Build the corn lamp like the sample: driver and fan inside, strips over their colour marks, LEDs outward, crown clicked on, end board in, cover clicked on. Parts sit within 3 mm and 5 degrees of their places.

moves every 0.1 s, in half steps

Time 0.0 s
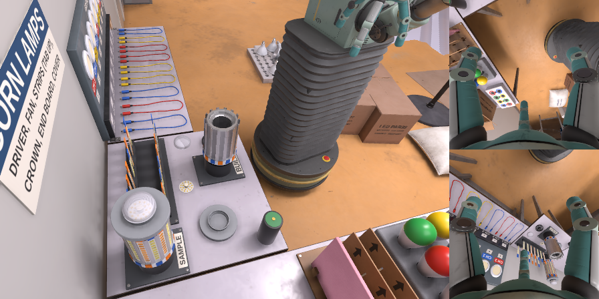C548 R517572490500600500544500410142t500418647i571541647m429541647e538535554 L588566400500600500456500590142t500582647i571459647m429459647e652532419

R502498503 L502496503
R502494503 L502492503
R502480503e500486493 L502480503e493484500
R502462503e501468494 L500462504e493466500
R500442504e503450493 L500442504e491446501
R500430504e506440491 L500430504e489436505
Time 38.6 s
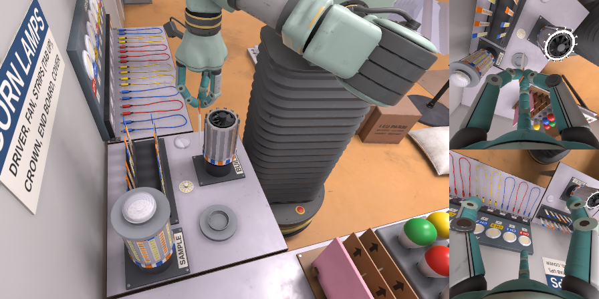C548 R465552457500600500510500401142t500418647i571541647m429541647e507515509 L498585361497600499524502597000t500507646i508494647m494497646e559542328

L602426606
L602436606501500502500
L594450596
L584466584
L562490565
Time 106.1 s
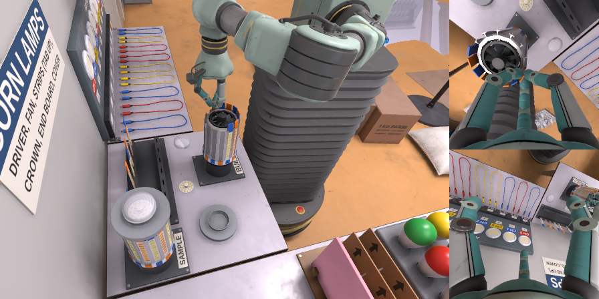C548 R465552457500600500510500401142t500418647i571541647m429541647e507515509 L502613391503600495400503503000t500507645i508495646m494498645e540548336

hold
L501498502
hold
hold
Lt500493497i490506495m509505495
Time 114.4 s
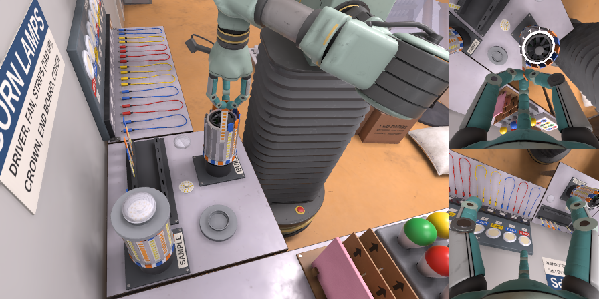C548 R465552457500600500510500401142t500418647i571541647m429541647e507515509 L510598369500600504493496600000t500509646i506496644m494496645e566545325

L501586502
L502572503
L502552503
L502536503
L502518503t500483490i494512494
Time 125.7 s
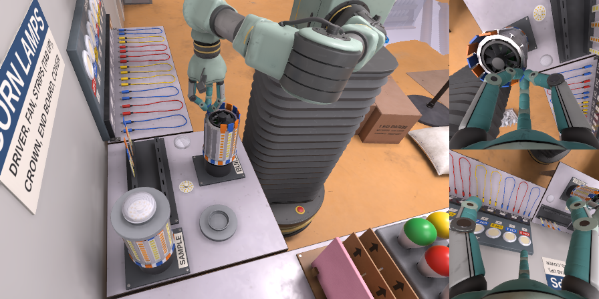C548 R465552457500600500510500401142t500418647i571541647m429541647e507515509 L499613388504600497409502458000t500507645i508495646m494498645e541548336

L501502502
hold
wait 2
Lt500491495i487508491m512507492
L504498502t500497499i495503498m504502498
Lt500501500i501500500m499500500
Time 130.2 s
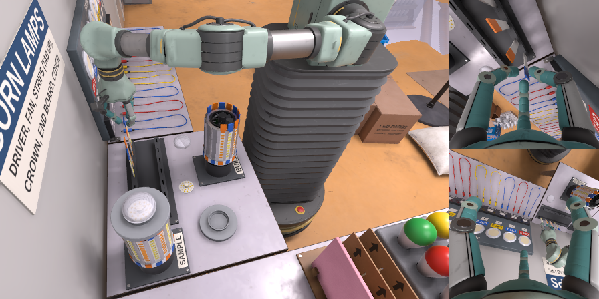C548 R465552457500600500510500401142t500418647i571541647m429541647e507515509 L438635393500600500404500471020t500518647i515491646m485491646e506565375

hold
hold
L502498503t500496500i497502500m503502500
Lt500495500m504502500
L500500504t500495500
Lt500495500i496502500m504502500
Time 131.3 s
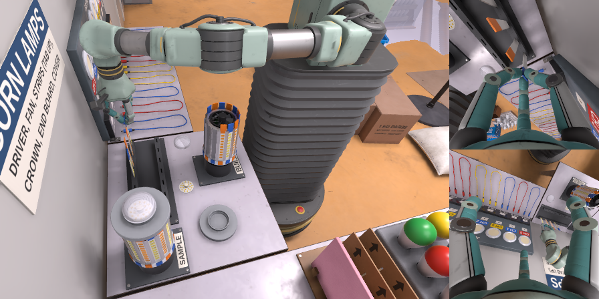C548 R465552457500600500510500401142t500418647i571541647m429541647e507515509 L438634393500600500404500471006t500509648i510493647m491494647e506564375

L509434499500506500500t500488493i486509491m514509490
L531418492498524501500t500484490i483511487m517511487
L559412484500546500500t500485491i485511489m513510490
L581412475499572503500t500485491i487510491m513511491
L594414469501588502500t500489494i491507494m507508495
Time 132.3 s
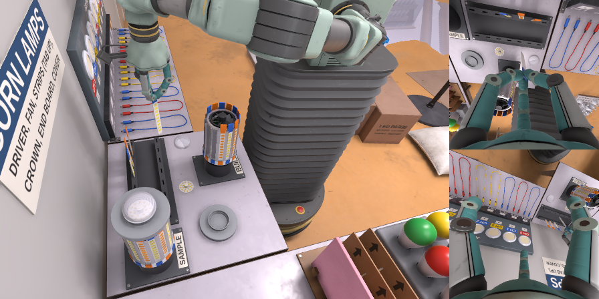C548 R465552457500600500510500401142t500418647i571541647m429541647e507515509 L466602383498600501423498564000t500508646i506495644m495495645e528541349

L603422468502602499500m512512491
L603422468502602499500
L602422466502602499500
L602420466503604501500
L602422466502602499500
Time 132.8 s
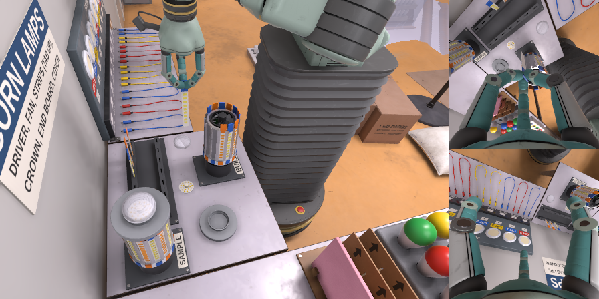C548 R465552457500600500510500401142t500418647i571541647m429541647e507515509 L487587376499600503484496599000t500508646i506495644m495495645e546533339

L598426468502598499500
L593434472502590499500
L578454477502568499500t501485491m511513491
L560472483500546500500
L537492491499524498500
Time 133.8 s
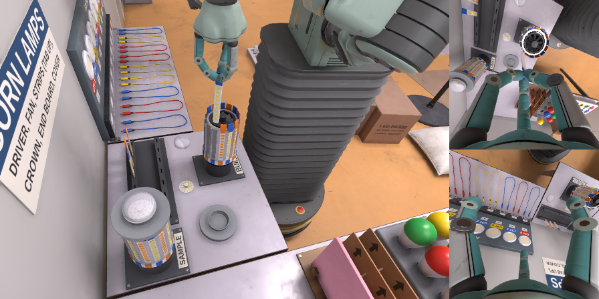C548 R465552457500600500510500401142t500418647i571541647m429541647e507515509 L504577370502600504538495592000t500509646i506495644m494496645e563531332

Lt501488493i492507494m504510496
hold
hold
hold
hold
L500498504
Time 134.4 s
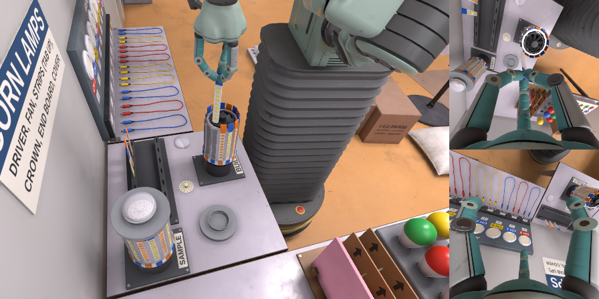C548 R465552457500600500510500401142t500418647i571541647m429541647e507515509 L504577370502600504538495592000t500509646i506495644m494496645e563531332

Lt501487493i492508494m504509496
hold
hold
L499498503502504499500
L499502503504506495500
L499510503504506495500
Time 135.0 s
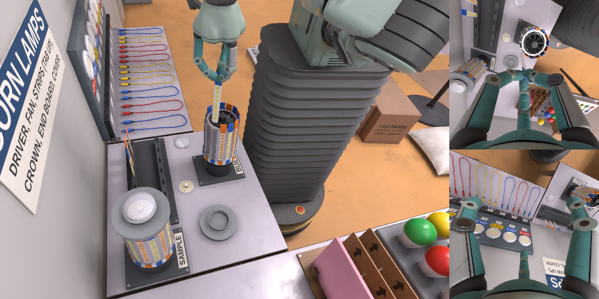C548 R465552457500600500510500401142t500418647i571541647m429541647e507515509 L504578370503600505539494592000t500509646i506495644m494496645e562531332

L499520503
L501530502t501486493i492509494
L502538503
L502546503t501486493m503508497
L502556503t501486492
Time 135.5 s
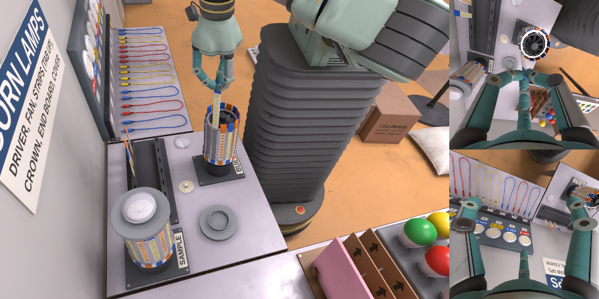C548 R465552457500600500510500401142t500418647i571541647m429541647e507515509 L504584370505600506541493591000t500509647i506495644m493496645e561534331

L502572503
L502586503e493538488
L502594503
L502596503
L504586502
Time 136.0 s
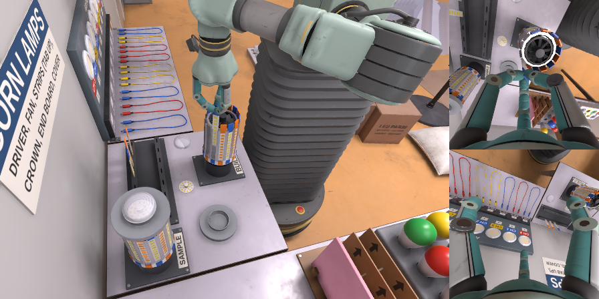C548 R465552457500600500510500401142t500418647i571541647m429541647e507515509 L504601370505600506541493591000t500509647i506495645m493496646e560542328

L504572502
L503552501t501486492i492510493m503508497
L502536503
L502520503
hold
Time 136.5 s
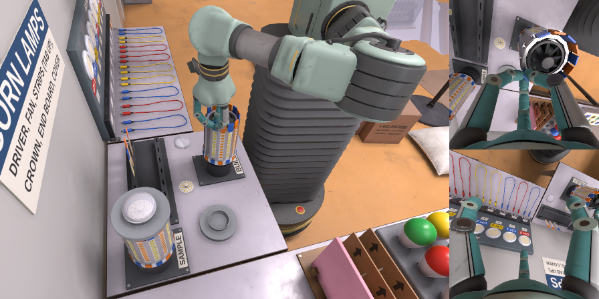C548 R465552457500600500510500401142t500418647i571541647m429541647e507515509 L504613370505600506541493591000t500509647i506495645m493496646e559548327

hold
L501498502
hold
hold
L502498503t501489494i493507495m502505498
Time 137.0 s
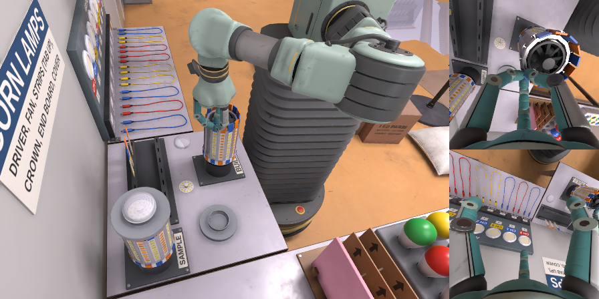C548 R465552457500600500510500401142t500418647i571541647m429541647e507515509 L504614370505600506541493591000t500509647i506495645m493496646e559548327

L502500503t500496498i498503498m501502499
Lt500501500i501500500m499500500
Lt500502500i502499500m498499500
Lt500503500i503499500m497499500
Lt500504500i504498500m496498500
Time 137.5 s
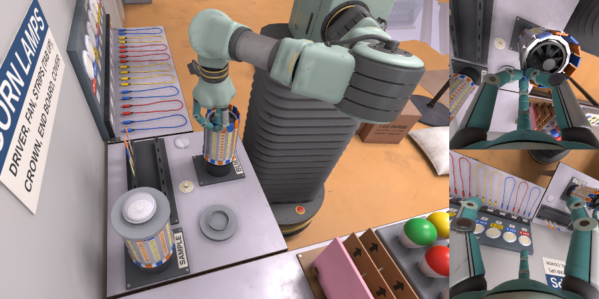C548 R465552457500600500510500401142t500418647i571541647m429541647e507515509 L504614370504600506541493591006t500512647i508493645m491494646e559548327

Lt500507500i508497501m493497501
Lm493497501
Lm496498501
L503492501i502500501m498499500
L503484501i501500501
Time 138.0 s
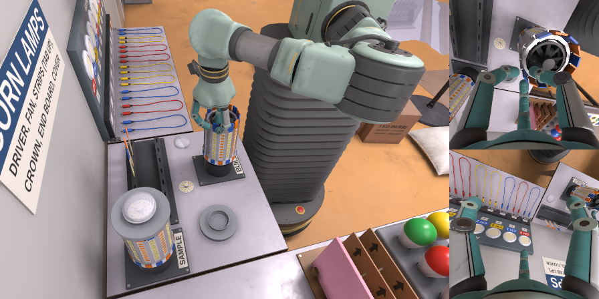C548 R465552457500600500510500401142t500418647i571541647m429541647e507515509 L504614370504600506541493591020t500518647i515491646m485491647e559548327

L499474503
L492464503
L473466505
L435482506498496501500
L395506510497492502500
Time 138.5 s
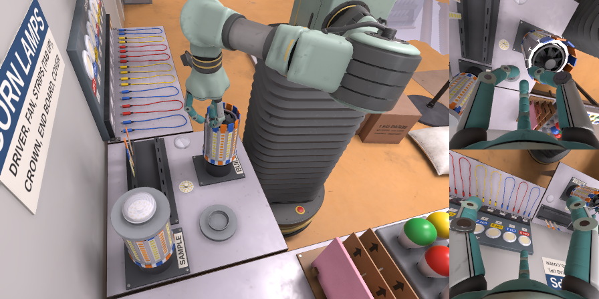C548 R465552457500600500510500401142t500418647i571541647m429541647e507515509 L498609371504600506540493592020t500518647i516491647m485491646e556545328

L365530512495488503500
L348542514495486503500
L343548514495486503500
L342552512496486505500
L345556513494486506500
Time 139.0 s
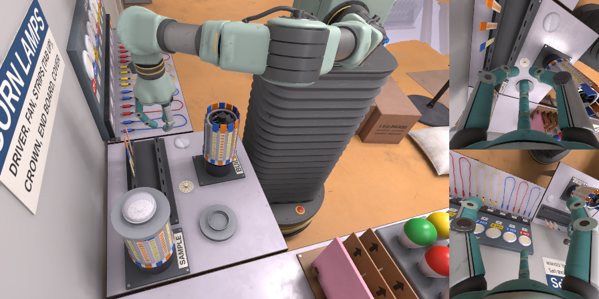C548 R464552457500600500510500401142t500418647i571541647m429541647e507515509 L467618373503600503531496595020t500518647i516491647m485491646e533547343

L354560512494486506500
L372562510494488506500
L399564509496490505500
L438560506
L469552503
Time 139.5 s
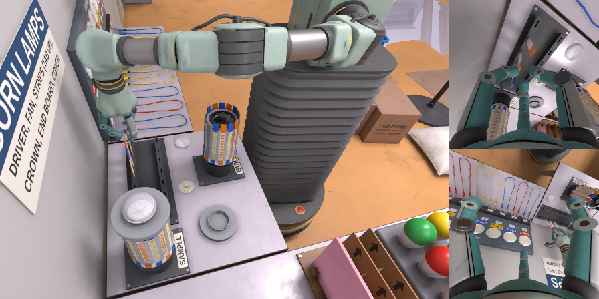C548 R464552457500600500510500401142t500418647i571541647m429541647e507515509 L444631374501600501524499597020t500518647i516491647m485491646e514558361

L491534501
L500518500
L504506502
hold
hold
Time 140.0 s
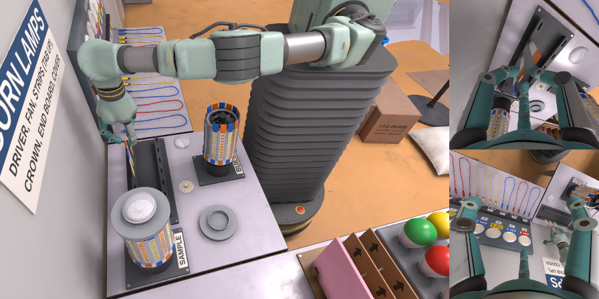C548 R465552457500600500510500401142t500418647i571541647m429541647e507515509 L443635374500600501524499597020t500518647i516491647m485491646e512561362

L502498503
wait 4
L504496502
hold
L506496501
hold
hold
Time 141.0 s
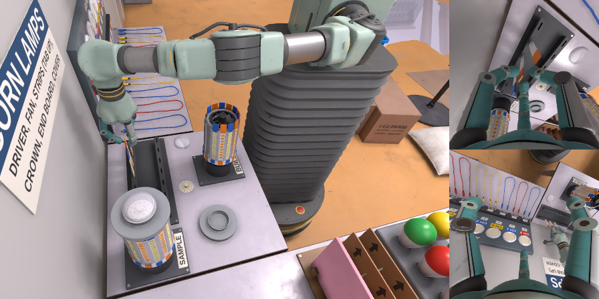C548 R465552457500600500510500401142t500418647i571541647m429541647e507515509 L444635374500600501524499597020t500518647i516491647m485491646e513561362

hold
L503496498t500497500i498501500m502501500
L504498495t500494500i496503500m504502500
Li496503500
Lt500494500i495503500m504502500
Lt500494500i495503500m504503500
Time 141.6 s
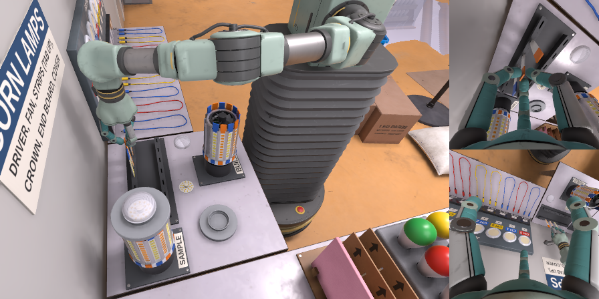C548 R465552457500600500510500401142t500418647i571541647m429541647e507515509 L444635373500600501524499597009t500511647i511494647m489493647e513562362

Lt500494500i495502500m504503500
L504488502t500494500i495503500m504503500
L504476502t500500499i499500499m505502500
L504454502500498500500m505502500
L507432503500494500500t500494497i494504496m504502497
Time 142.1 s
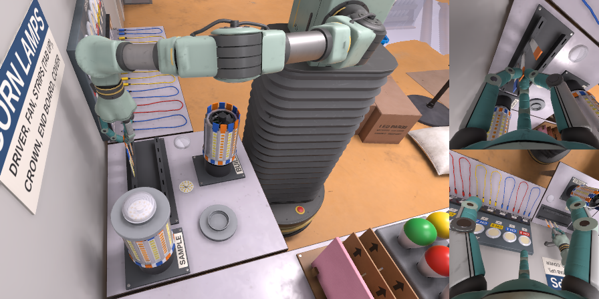C548 R465552457500600500510500401142t500418647i571541647m429541647e507515509 L444632373500600501524499597004t500509647i510494647m493496648e513560362

L525418506498472501500t500488495i486509493m509505494
L544414510498446501500t500483492i479513488m516509488
L562418513498420501500t500483491i479514486m518510487
L568424514498406501500e545442462
L569428515500400500500t500484491
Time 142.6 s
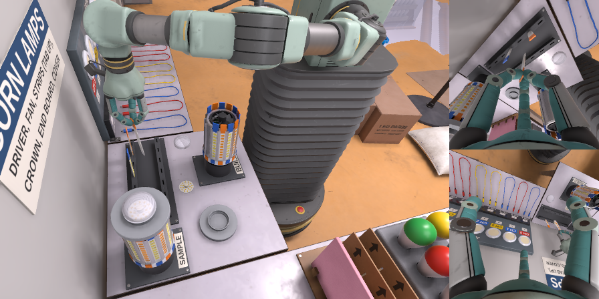C548 R465552457500600500510500401142t500418647i571541647m429541647e507515509 L453616375499600499480500598000t500505647i508494647m493497646e520549355

L569432515498396501500
L569432515500396500500
L569432515497394499500
L569432515497396499500
L571432514497396499500
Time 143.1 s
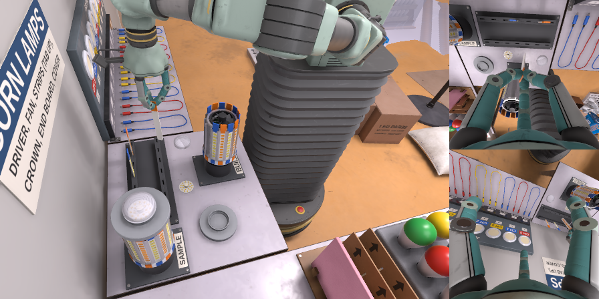C548 R465552457500600500510500401142t500418647i571541647m429541647e507515509 L466602377499600497420501560000t500505647i508494647m493497646e530539349

L571434514497396499500
L571432514499394498500
L569434515499394498500
L569432515499396498500
L569434515499396498500
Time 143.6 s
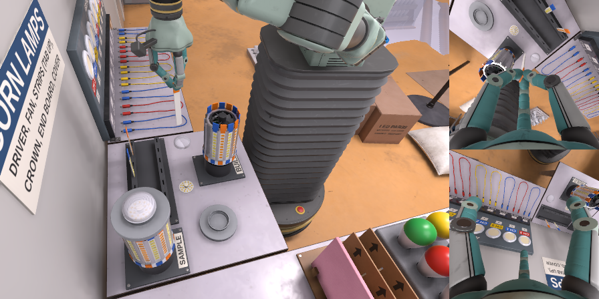C548 R465552457500600500510500401142t500418647i571541647m429541647e507515509 L480589380502600497400501491000t500505647i508494647m493497646e538533344

L571434514499396498500
L572434516498396497500
L571438514498400497500
L566450515498418497500
L555466512499440498500
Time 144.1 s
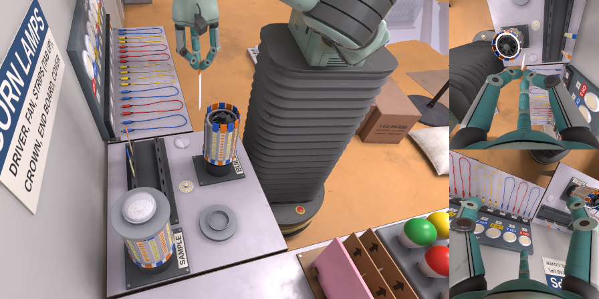C548 R465552457500600500510500401142t500418647i571541647m429541647e507515509 L494577382505600498428502431000t500505647i508494647m493497646e546528341

L537484510501464497500
L520496506
hold
L502502503
L501500502
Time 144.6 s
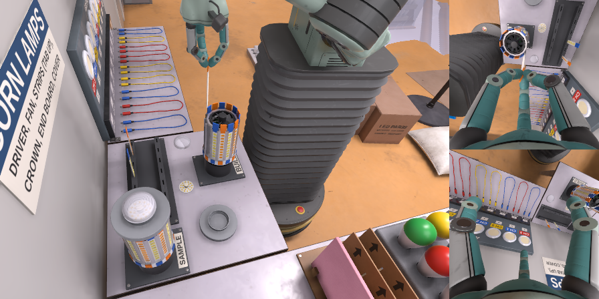C548 R465552457500600500510500401142t500418647i571541647m429541647e507515509 L497577383506600499436503423000t500505647i508494647m493497646e548529340

hold
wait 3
Lt500484490i481514486
L499498503
hold
hold
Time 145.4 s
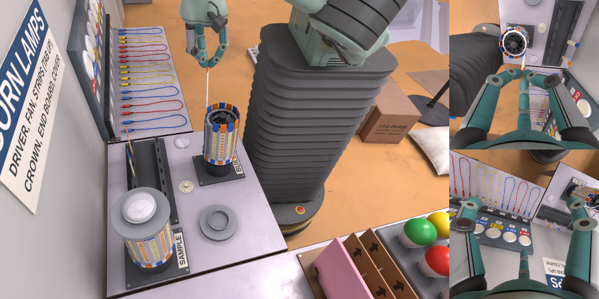C548 R465552457500600500510500401142t500418647i571541647m429541647e507515509 L497577383506600499436503423000t500505646i508494647m494497646e548529340

L502498503
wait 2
L501500502497504502500
L501504502496508500500
L501512502496508500500
L502520503
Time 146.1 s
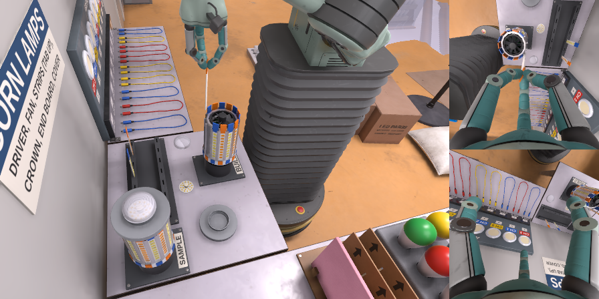C548 R465552457500600500510500401142t500418647i571541647m429541647e507515509 L497578383506600497434502425000t500505646i508494647m494497646e548529340

L504530502
L503536501
L503546501i482515486
L501556502
L502574503
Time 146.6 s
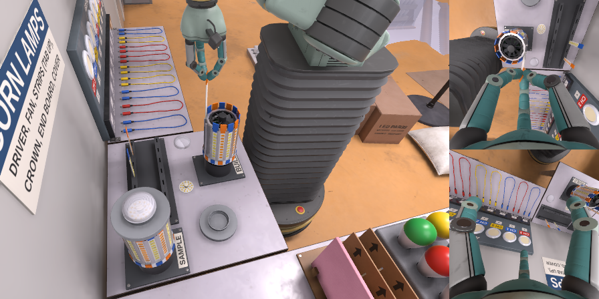C548 R465552457500600500510500401142t500418647i571541647m429541647e507515509 L497587382506600497433502425000t500505646i508494647m494497646e546533338

L502586503e485544488
L502594503e485546488
L502594503
L502586503
L504574502
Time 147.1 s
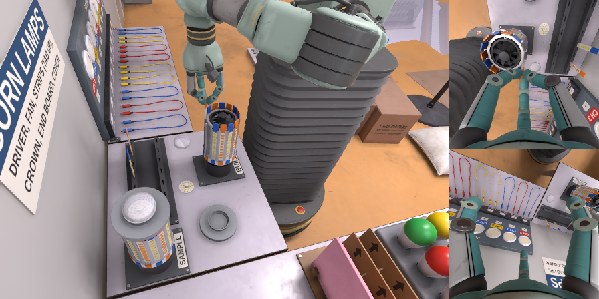C548 R465552457500600500510500401142t500418647i571541647m429541647e507515509 L497605383506600497433502425000t500505646i508494647m494496646e544543336

L504554502
L504536502
L502520503
hold
hold
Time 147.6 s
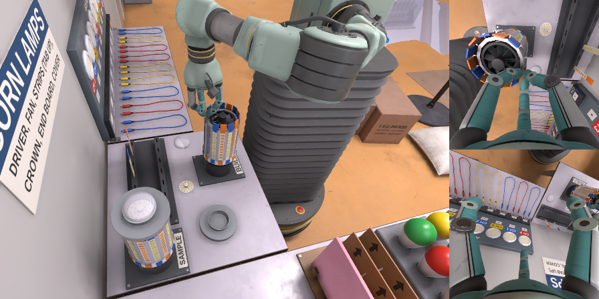C548 R465552457500600500510500401142t500418647i571541647m429541647e507515509 L497614383506600497433502425000t500505646i508494647m494497646e543547335

hold
hold
hold
L501498502t500491495i490507494m509505494
L501500502t500501500i499500500m501500500
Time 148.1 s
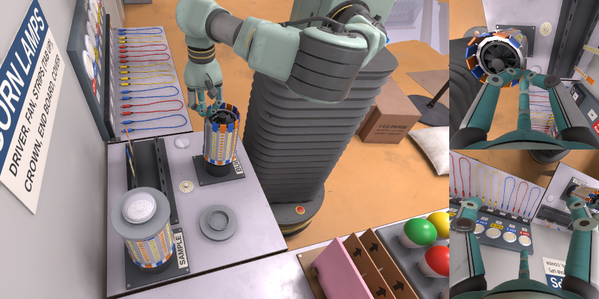C548 R465552457500600500510500401142t500418647i571541647m429541647e507515509 L497614383506600497433502425000t500505646i508494648m494497646e543547335

Lt500502500i501499500m499499500
Lt500503500i502499500m498499500
Lt500503499i503499499m497498499
Lt500508500i506497499m493496500
Lt500509500i507497499m492495500
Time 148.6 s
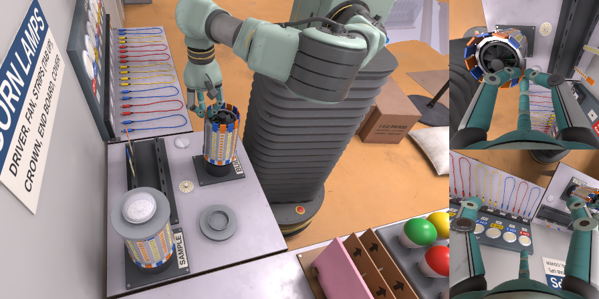C548 R465552457500600500510500401142t500418647i571541647m429541647e507515509 L497614383506600497433502425008t500511646i512492647m490495646e543547335

Li504499499m495497500
Lm497498501
L504494502
L504486502
L501474502
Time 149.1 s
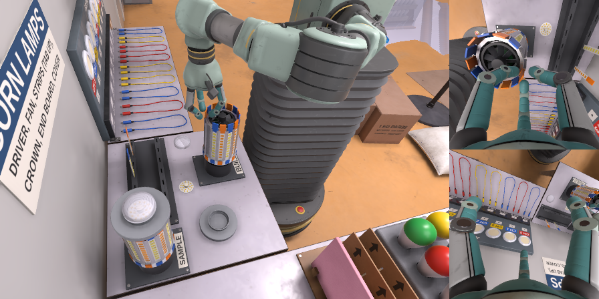C548 R465552457500600500510500401142t500418647i571541647m429541647e507515509 L497614383506600497433502425020t500518647i516491646m484491647e543547335

L495458503
L479456504500506500500
L444470505501514502500
L409496506501524502500
L376524505502534503500
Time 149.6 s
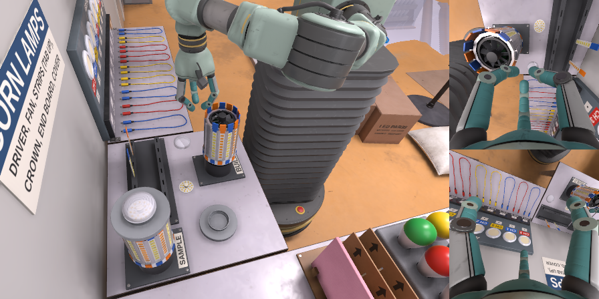C548 R465552457500600500510500401142t500418647i571541647m429541647e507515509 L490608383505600497429502429020t500518647i516491646m484491647e539544338

L359542506502540503500
L352554506503544505500
L352560506503544505500
L355564507504544507500
L364568506504542507500
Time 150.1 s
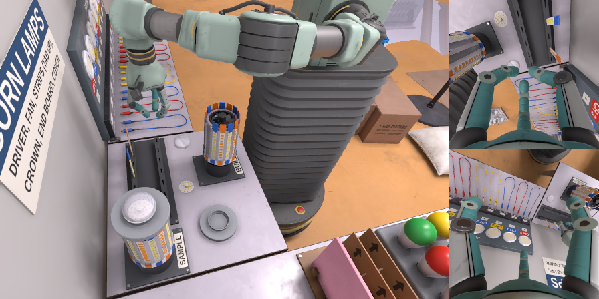C548 R465552457500600500510500401142t500418647i571541647m429541647e507515509 L460618384503600499412502453020t500518647i516491646m484491647e521550353

L383570506502538506500
L411568505502532506500
L446562504500520504500
L473552503
L492534503
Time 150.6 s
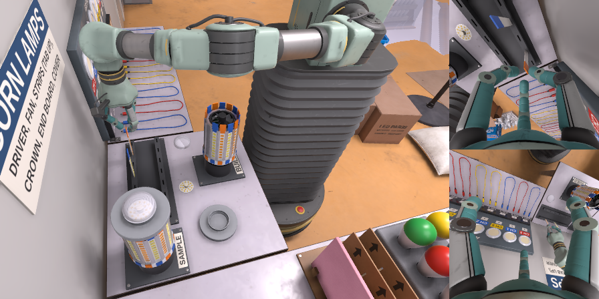C548 R465552457500600500510500401142t500418647i571541647m429541647e507515509 L442632384501600500404501471020t500518647i516491646m484491647e510561367

L501518502
hold
hold
hold
L503498498t500497500i498501500m503502500
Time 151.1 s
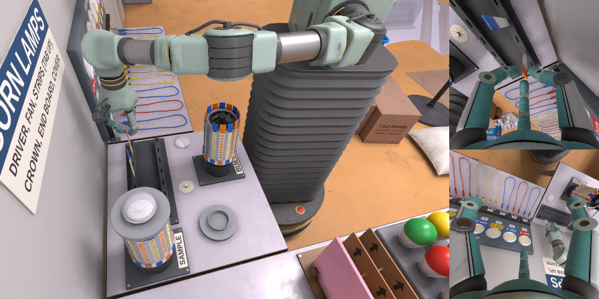C548 R465552457500600500510500401142t500418647i571541647m429541647e507515509 L442635384500600500404500471020t500518647i516491646m484491647e510563367

L504500495t500495500i496502500m505503500
L503500493t500495500m505503500
Lt500495500i496502500m505503499
Lt500495500i496503500m505503499
L504496502t500495500i496503500m505503500
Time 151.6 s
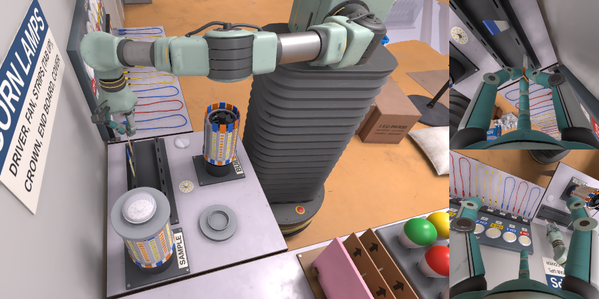C548 R465552457500600500510500401142t500418647i571541647m429541647e507515509 L441635383500600500404500471007t500510647i511494647m490494647e510563367

L505488504t500497500i496503500m502501500
L505476504500502500500t500500499i498501500m499500500
L504454502t500493496i493504496m507505495
L508432502500506500500t500487493i487508491m514509490
L527418497500528500500t500483491i483511487m519512487
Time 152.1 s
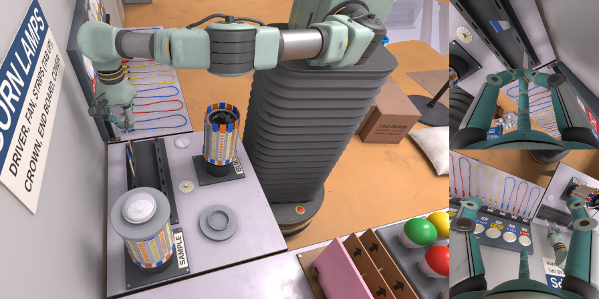C548 R465552457500600500510500401142t500418647i571541647m429541647e507515509 L442629383500600500404500473000t500509646i507495646m495495645e510560366

L549414495498554501500m515511489
L566418492499580503500
L573424489501594502500
L576428490501600502500
L576430490500604500500m513511491
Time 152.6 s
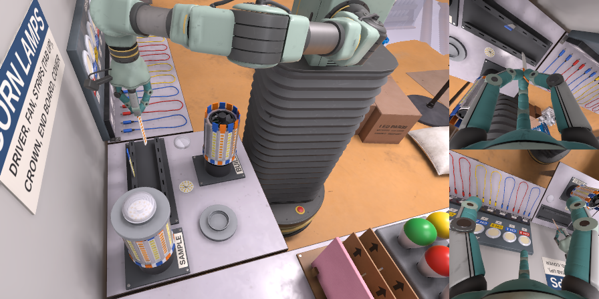C548 R465552456500600500510500401142t500418647i571541647m429541647e507515509 L454613381498600501405498530000t500508646i507495645m495495645e520548356

L575432491501604502500
L576432490500604500500
L576432490503604501500
L576432490502604499500i485511489m512512490
L576432490502604499500
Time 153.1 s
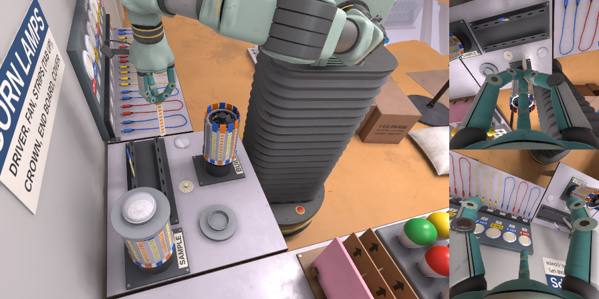C548 R465552457500600500510500401142t500418647i571541647m429541647e507515509 L469600378499600503449497586000t500508646i507495645m495496645e533539346

L576434490502606499500
L576434490502606499500
L576434490502606499500
L576432490502604499500i486512489
L577432491502604499500
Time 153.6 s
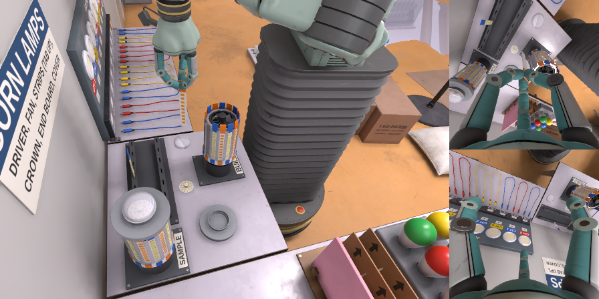C548 R465552457500600500510500401142t500418647i571541647m429541647e507515509 L485587376501600504520496598000t500508646i507496645m495496645e545532340

L577434491502604499500m511512491e555464489
L576438490502600499500
L568452492502582499500
L558468494501560497500
L538486497499534498500
